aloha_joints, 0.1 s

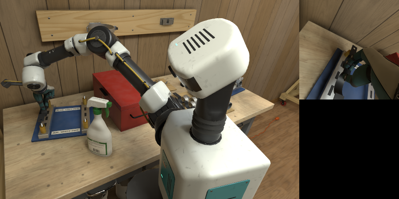R joints -37 133 69 -80 59 -87, 479 -584 105, 0 0 -100, 2 -100 0, 12, tips 15 32 125, 24 59 126, 6 60 125, -10 43 56, -22 42 51. Torso joints 311. Base. Camera 238 278 666, -25 -81 -53, -96 25 8
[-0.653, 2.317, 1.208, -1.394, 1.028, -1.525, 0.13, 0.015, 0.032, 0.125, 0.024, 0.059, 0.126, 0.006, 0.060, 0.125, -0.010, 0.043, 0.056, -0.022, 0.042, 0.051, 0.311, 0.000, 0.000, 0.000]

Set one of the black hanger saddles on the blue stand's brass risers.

[-0.667, 2.320, 1.221, -1.417, 1.016, -1.474, 0.00, 0.019, 0.051, 0.119, 0.022, 0.048, 0.122, 0.005, 0.053, 0.122, -0.011, 0.043, 0.056, -0.022, 0.042, 0.051, 0.311, 0.000, 0.000, 0.000]
